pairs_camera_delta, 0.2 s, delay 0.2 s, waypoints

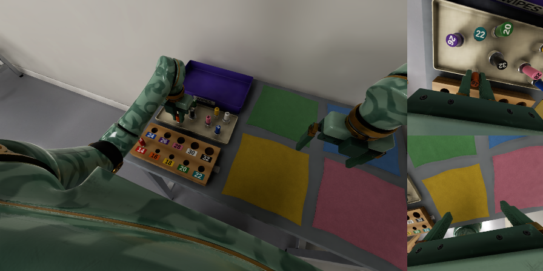R 305 46 435, 0 52 86, 92 34 -21, 110. L -95 -67 659, -1 52 85, 92 33 -20, 17. Base. Camera 578, 0 -52 -86

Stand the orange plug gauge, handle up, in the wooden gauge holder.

R: position x=+1 y=+0 z=+1 rotation rx=+0.0 ry=-0.4 rz=-0.2 | L: position x=-10 y=+2 z=-36 rotation rx=+0.3 ry=+0.4 rz=+0.0 grip=-3 | base forward=+0 left=+0 turn_left=+0.0
